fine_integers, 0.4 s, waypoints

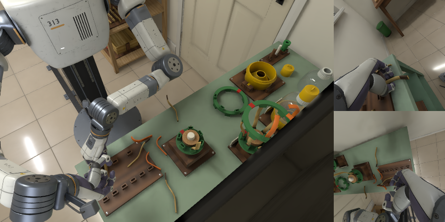R 584 -126 211, -45 82 -36, 37 -20 -91, 14, tips 17 27 106, 18 67 108, 7 43 74, -10 40 66, -21 39 59. L 442 -142 8, 11 14 -98, -14 98 12, 16, tips 15 -31 124, 24 -62 125, 6 -63 125, -10 -40 66, -21 -39 60. Base. Camera 836 -132 812, -43 32 -85, 60 80 0
58381,-12631,21095,-18130,-6954,1794,1387,1740,2651,10633,1756,6747,10760,664,4328,7413,-962,3982,6557,-2102,3855,5898,44160,-14164,781,-1972,30096,1973,1643,1480,-3096,12415,2356,-6224,12516,617,-6253,12509,-970,-4013,6575,-2141,-3924,5960,0,0,0

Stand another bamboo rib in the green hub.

58387,-12623,21096,-18130,-6954,1795,1422,1678,2619,10642,1758,6753,10755,666,4329,7423,-964,3982,6558,-2047,3866,5829,44141,-14180,742,-1969,30094,1971,411,1487,-3749,12419,2361,-5459,12527,617,-5412,12523,-973,-4024,6583,-2078,-3944,5897,-6,1,0
